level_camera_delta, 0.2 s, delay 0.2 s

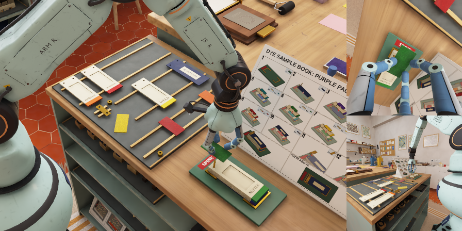R 147 789 703, 0 100 1, 69 -1 72, 30, tips 0 -27 147, 17 13 146, -17 13 145. Base. Camera 880, 2 70 72, 100 -3 0

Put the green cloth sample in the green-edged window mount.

R553516449500500500485t500510497i495493497m505494497 B500500500
